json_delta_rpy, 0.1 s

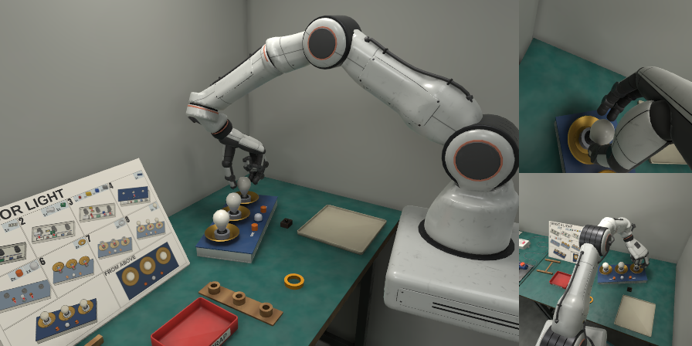R 677 -244 108, 0 0 -100, -52 -85 0, 52, tips 21 30 176, 34 103 178, 9 104 178, -14 58 89, -31 56 78. Base. Camera 151 775 594, 39 -84 -37, -91 -41 -1

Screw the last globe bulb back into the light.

{"arm": {"position": {"x": 0.2, "y": 0.3, "z": -0.1}, "rotation": {"roll": 0.0, "pitch": 0.0, "yaw": 9.9}}}
